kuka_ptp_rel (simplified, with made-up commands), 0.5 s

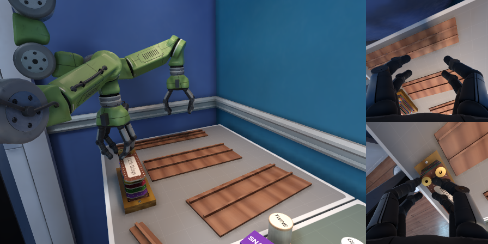R joints -59 -47 83 67 133 130 -137, 243 68 95, 0 0 -100, 85 -52 0, 21, tips 18 -18 147, 18 18 147, -18 18 147, -18 -18 147. L joints 12 -10 75 41 129 136 -83, 515 287 140, 0 0 -100, 94 -35 0, 67, tips 18 42 147, 18 -42 146, -18 -42 147, -18 42 147. Torso joints 755. Base. Camera 241 -589 386, 30 90 -31, 94 -33 -5

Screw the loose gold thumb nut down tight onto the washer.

R: PTP_REL {A1 -1.16, A2 1.84, A3 -2.77, A4 2.07, A5 -1.67, A6 1.92, A7 15.51}
R: GRIP(0.0)
R: SET_thumb({thumb_x 0.0, thumb_y 9.5, thumb_z -3.6})
R: SET_index({index_x 0.0, index_y -13.9, index_z -5.7})
R: SET_middle({middle_x 0.0, middle_y -13.8, middle_z -5.6})
R: SET_ring({ring_x 0.0, ring_y 14.5, ring_z -5.6})
L: GRIP(67.6)
